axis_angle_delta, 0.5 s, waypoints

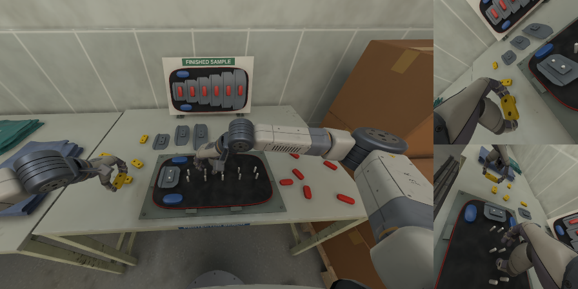R 464 7 88, 0 0 -100, 49 87 0, 36, tips 15 21 124, 23 72 125, 6 72 125, -10 40 66, -21 39 59. L 442 326 88, 0 0 -100, -100 3 0, 55, tips 15 -9 125, 24 -79 125, 6 -79 125, -10 -42 56, -22 -41 51. Base. Head -4 44. Camera 132 -6 537, 72 -5 -69, -7 -100 0

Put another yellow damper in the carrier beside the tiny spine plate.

right position: -0.5 -6.1 0.0; rotation: 0.00 0.00 1.00 22.4; gripper: 3.6; thumb: 0.0 0.0 0.0; index: 0.0 0.0 0.0; middle: 0.0 0.0 0.0; ring: 0.0 0.0 -0.1; little: 0.0 0.0 0.0
left position: 1.7 -12.2 0.0; rotation: -0.47 0.58 -0.67 0.1; gripper: 4.0; thumb: 0.1 -1.6 -0.1; index: -0.2 0.8 -0.1; middle: 0.0 0.7 -0.1; ring: 0.0 0.0 0.0; little: 0.1 0.1 0.0
base: 0.0 0.0 0.0
head: 0.1 0.0
